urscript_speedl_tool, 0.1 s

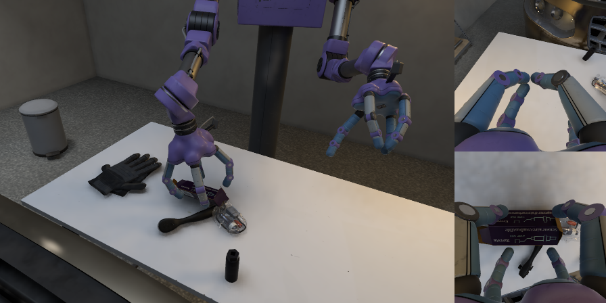R -46 561 702, 23 97 -4, 15 -7 -99, 111, tips 0 -66 179, 65 0 179, 0 65 179, -65 0 179. L 387 380 658, -15 53 -83, -76 -60 -25, 10, tips 0 15 179, 15 0 179, 0 -15 179, -140 0 161. Camera 623, 2 53 85, 100 -4 0

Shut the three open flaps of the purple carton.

speedl(in_tool([-0.006, -0.002, 0.022, 0.00, 0.00, 0.00]), a=5) # right
rq_move(110) # right
set_thumb([0.000, 0.000, 0.000]) # right
set_index([0.000, 0.000, 0.000]) # right
set_middle([0.000, 0.000, 0.000]) # right
set_ring([0.000, 0.000, 0.000]) # right
speedl(in_tool([0.000, 0.000, 0.000, 0.00, 0.00, 0.00]), a=5) # left
rq_move(241) # left
set_thumb([0.000, 0.000, 0.000]) # left
set_index([0.000, 0.000, 0.000]) # left
set_middle([0.000, 0.000, 0.000]) # left
set_ring([0.000, 0.000, 0.000]) # left
